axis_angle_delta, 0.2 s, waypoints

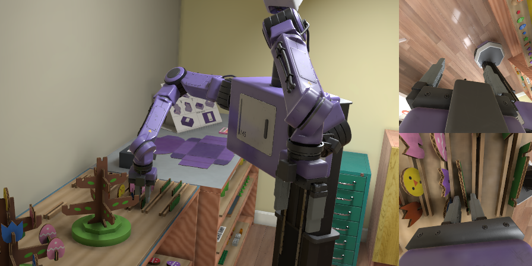R 337 -378 826, -9 -15 -98, -85 53 0, 24. L 333 483 1150, 0 0 -100, 0 -100 0, 94. Base. Camera 922 1194 1560, -44 -86 -27, -90 44 6

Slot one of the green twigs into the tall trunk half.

right position: 0.0 0.0 -0.1; rotation: 0.68 -0.72 -0.09 0.1; gripper: 0.0
left position: 0.0 0.0 0.0; rotation: -0.79 0.35 0.50 0.1
base: 0.0 0.0 0.0
